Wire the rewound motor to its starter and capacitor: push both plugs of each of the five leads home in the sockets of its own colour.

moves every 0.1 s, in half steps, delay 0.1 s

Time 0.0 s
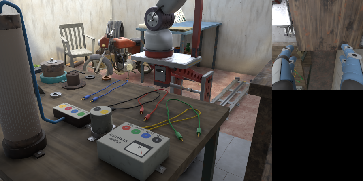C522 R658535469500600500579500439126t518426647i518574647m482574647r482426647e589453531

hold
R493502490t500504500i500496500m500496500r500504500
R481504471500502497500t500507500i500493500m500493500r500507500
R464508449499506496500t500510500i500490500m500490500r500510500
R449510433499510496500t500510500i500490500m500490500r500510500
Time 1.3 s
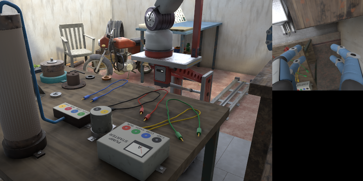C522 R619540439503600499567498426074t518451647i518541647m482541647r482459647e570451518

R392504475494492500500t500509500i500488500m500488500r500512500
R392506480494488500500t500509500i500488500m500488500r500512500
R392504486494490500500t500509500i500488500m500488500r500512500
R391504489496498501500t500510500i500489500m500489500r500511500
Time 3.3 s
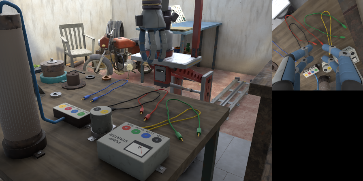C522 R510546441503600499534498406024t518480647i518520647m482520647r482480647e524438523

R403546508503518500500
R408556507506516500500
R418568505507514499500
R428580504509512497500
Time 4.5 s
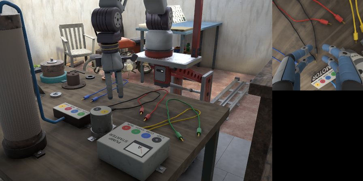C522 R480579444505600501517500402024t518480647i518520647m482520647r482480647e504454509

hold
R501516504
R501532507
R500540508
R498540507
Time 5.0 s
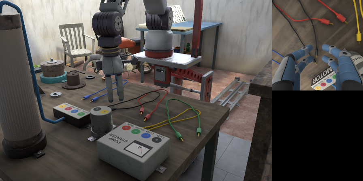C522 R480584445505600501518500402024t518480647i518520647m482520647r482480647e503456508

R498540504499500501500
R500538503t500502500i500498500m500498500r500502500
R501534501t500505500i500495500m500495500r500505500
R500530500
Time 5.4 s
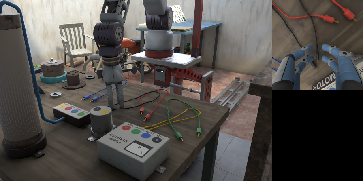C522 R480591445505600501518500402023t518481647i518520647m482520647r482481647e502459506

R500520500t500505500i500495500m500495500r500505500
R500510500t500505500i500495500m500495500r500505500
R500506500t500505500i500495500m500495500
Rt500505500i500495500m500495500r500505500
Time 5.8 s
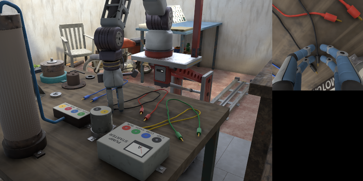C522 R480594445504600500518500402009t518488647i518513647m482514647r482486646e501461504

Rt500505500i500495500m500495500r500505500
Rt500505500i500495500m500499500r500501500
Rt500505500i500495500m500500499r500499500
Rt500505500i500495500
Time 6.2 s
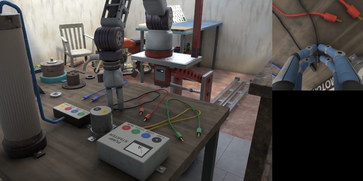C522 R480594445504600500518500402000t518493647i518508647m482513647r482487647e502461504

Rt500506500i500494500
Rt500506499i500493499m500501500
Rt500503498i500496498m500499500r500501500
Rt500517491i500477487m500480491r500520491
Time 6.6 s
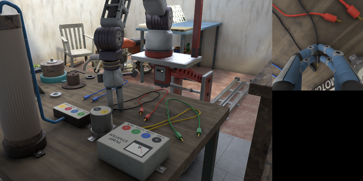C522 R480594445505600500518500402000t518494648i518507648m482514646r482486647e501461504

Rt500528482i500461473m500464479r500536479
Rt500536474i500452460m500455467r500545467
hold
Rm500457468r500543468
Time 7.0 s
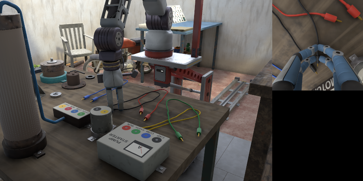C522 R480594445504600500518500402000t518497647i518506647m482510645r482489645e501461504

hold
R501494501
R500482500
R500464500497504494500
R500450497493510490500
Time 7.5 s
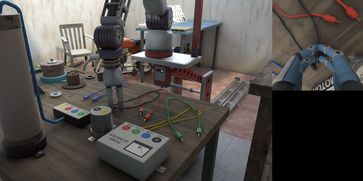C522 R480590445506600500517499401000t518497647i518506647m482510645r482489645e502459505

R500436494488518484500
R502430490484524477500
R503428486483524472500
R508430479483524472500
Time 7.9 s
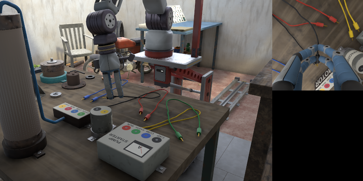C522 R481577443519597488501487401000t518497647i518506647m482510645r482489645e500452514

R512434472480522472500
R514438468478522474500
R518446461477520472500
R521452455478518471500
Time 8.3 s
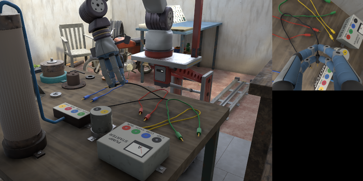C522 R485564436533589469482474405000t518497647i518506647m482510645r482489645e499447519

R524462450478518471500
R527468447478518471500
R529476443480520470500
R530482442480520470500
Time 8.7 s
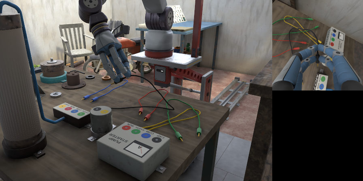C522 R489557426544577454466467412000t518497647i518506647m482510645r482489645e498448519

R530490442480520470500
R530494442483522470500
R529498440483522470500
R532500440483522470500
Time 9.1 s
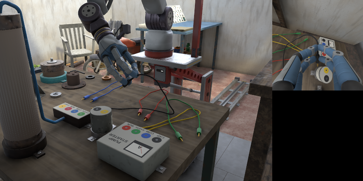C522 R496554411550558436444466425000t518497647i518506647m482510645r482489645e497453513

R532504440484522468500
R532506440486522470500
R529508440486522470500
R530512442484522468500
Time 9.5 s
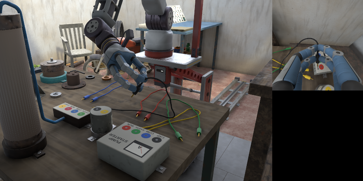C522 R503555398550540423426473438000t518497647i518506647m482510645r482489645e498460505

R530516442483522470500
R529520443483522470500
R528526444483522470500
R527534447483522470500
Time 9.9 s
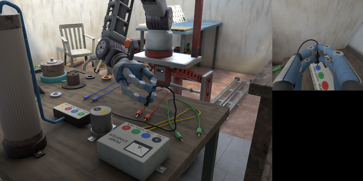C522 R508558386544520412413484453000t518497647i518506647m482510645r482489645e501471496

R523542454483524470500
R517546465483524472500
R511540479487524477500
R506530489489522483500
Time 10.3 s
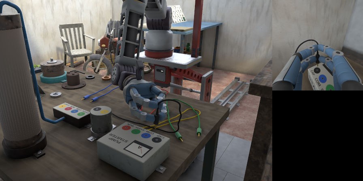C522 R511566378530502405405497469000t518497647i518506647m482510645r482489645e506485487

R503514497493514490500
hold
R500498500
hold
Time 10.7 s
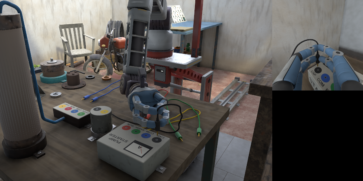C522 R512568378524498403403500476000t518497647i518506647m482510645r482489645e508488485

hold
hold
R499508501
R497518503
R497520503
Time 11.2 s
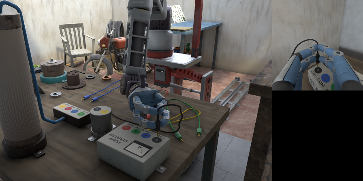C522 R512569378525498403403500475000t518497647i518506647m482510645r482489645e508489485

R499516501
R500514500
R501514501
R501516501
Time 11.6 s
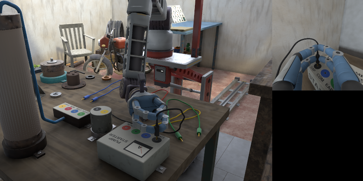C522 R511573378525498403403500475000t518497647i518506647m482510645r482489645e508492484

R501522501500500500500
R501528501
R500530503
R500538503
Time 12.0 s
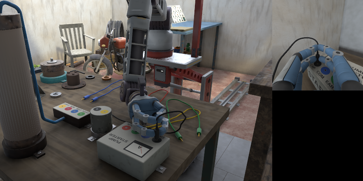C522 R511575378524497403403500476000t518497647i518506647m482510645r482489645e508495483

R500544503
R500538503m500458468
hold
hold
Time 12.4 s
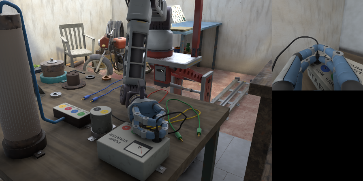C522 R511576378525495403403499475000t518497647i518506647m482510645r482489645e507496483

hold
hold
hold
R501522501
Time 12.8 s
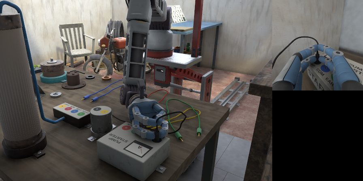C522 R511576378525495403403499475000t518497647i518506647m482510645r482489645e507496483

R501508501
R500502500
R500498500
R500498500
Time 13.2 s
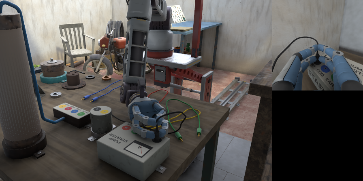C522 R511576378525497403403500475000t518497647i518506647m482510645r482489645e508494483

R500498500
hold
hold
hold
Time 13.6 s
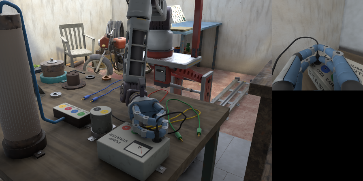C522 R511576378525498403403500475000t518497647i518506647m482510645r482489645e508494483

R500502500
R500506500t500533475i500454461
R500508500t500523484i500465474m500468479r500533479
Rt500502495i500490492m500490494r500511494
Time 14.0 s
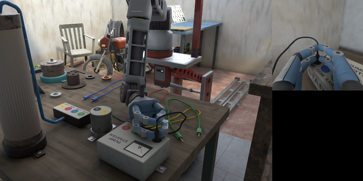C522 R511576378525497403403500475000t518497647i518506647m482510645r482489645e508495483

Rt500485500i500511499m500508501r500493501
Rt500483500i500515500m500511501r500491501
Rt500483502i500518502m500511502r500490502
Rt500493501i500509501r500493501
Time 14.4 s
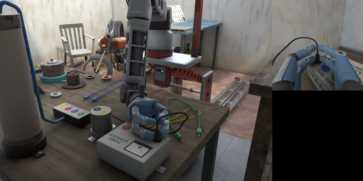C522 R511577378525498403403500475016t518483646i518515646m482517646r482483646e508495483

Rt500499501r500498501
Rt500502500m500502500
R499498501i500499500r500501500
hold
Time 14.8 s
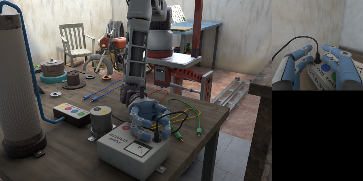C522 R511577378524498403403500476025t518479647i518521646m482522647r482479647e508495483

R500498500
R501500501m500498500
R498496510501500499500
R494490522504502499500
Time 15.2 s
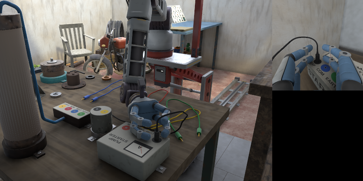C522 R511576379525498403403500475024t518480647i518520646m482522647r482480647e507494483

R490476534506502497500
R489462541507502499500m500499500
R487442539513496502500
R487426534520488506500
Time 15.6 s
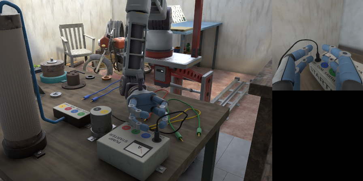C522 R510571386523502403403502477024t518480647i518520646m482520647r482480647e506482489

R483422532525484509500
R480428535529482514500
R470440544532484517500
R461456552533486518500
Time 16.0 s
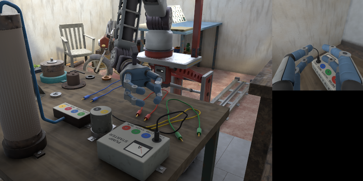C522 R506556393533522408406500466024t518480647i518520646m482520647r482480647e503462502

R455470558533488518500
R454480559532488520500
R454486562532488522500
R454492562532488522500
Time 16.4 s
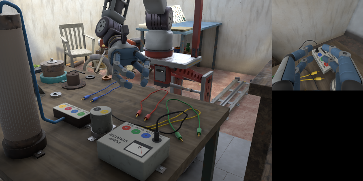C522 R498551406536546419409497458024t518480647i518520646m482520647r482480647e501450515

R453496561532488522500
R453502561532488522500
R455510561532490522500
R455520561533492521500
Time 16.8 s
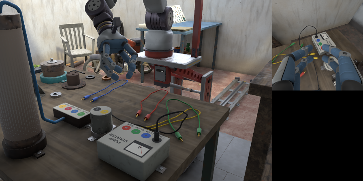C522 R488551419533568434414493450024t518480647i518520646m482520647r482480647e500444523

R457530556533492521500
R460542551535492520500
R464556544536492518500
R469568537536492518500
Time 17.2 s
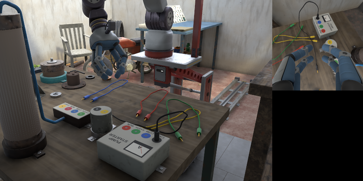C522 R479558431526585454417495444024t518480647i518520646m482520647r482480647e499445522

R478576526535492517500
R487582518535492517500
R494582511535490520500
R497576506532488522500
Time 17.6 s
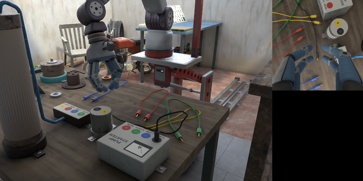C522 R475574437517596478421500438024t518480647i518520646m482520647r482480647e497453513

R501560501526490522500
R503544500519492521500
R504522499
R501508499504498504500
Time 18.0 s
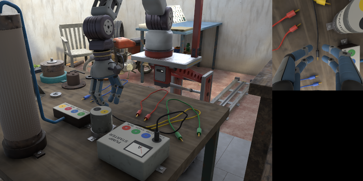C522 R475586438504600495426500433024t518480647i518520646m482520647r482480647e500460505

hold
hold
hold
R501520501500502500500
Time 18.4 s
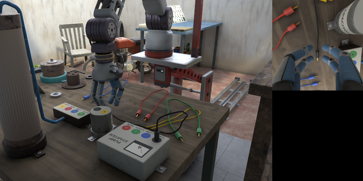C522 R475586438504600496426500433024t518480647i518520646m482520647r482480647e500460505

R501536501t500502500i500499500m500498500r500503500
R500540500501502499500t500505500i500496500m500495500r500506500
R500528500
R500520500t500505500i500496500m500495500r500506500
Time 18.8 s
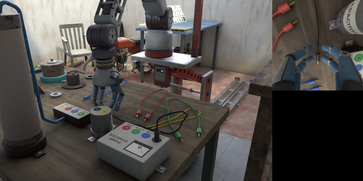C522 R475592438504600497425501434021t518482647i518519646m482518647r482482647e499463503

R500510500t500505500i500496500m500495500r500506500
Rt500505500i500496500m500495500r500506500
R500508500t500505500i500496500m500495500r500506500
Rt500505500i500496500m500499500r500506500
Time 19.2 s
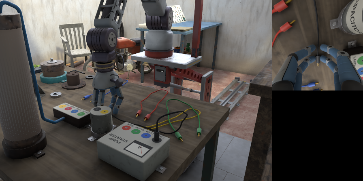C522 R475594438504600497425501434010t518488647i518514646m482513647r482487647e499464502

Rt500505500i500496500r500501499
Rt500505500i500496500r500501499
Ri500496500
Rt500505500i500495500r500501500
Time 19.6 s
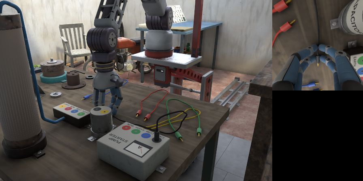C522 R475594438504600497425501434000t518494647i518510647m482513647r482486647e499465502

Rt500506500i500494500r500501500
Ri500494499
Rt500503499i500492499
Rt500511495i500486494m500489496r500511496
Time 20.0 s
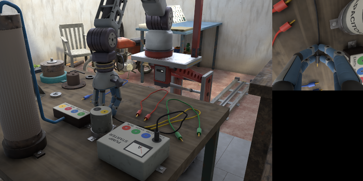C522 R475594438504600497425501434000t518496649i518510648m482513647r482486647e499464502

Rt500523486i500468481m500471485r500529485
R501508501500500500500t501534475i500455464m500458470r500543470
R501506501t501536472i500452459m500455466r500544466
Ri500453461
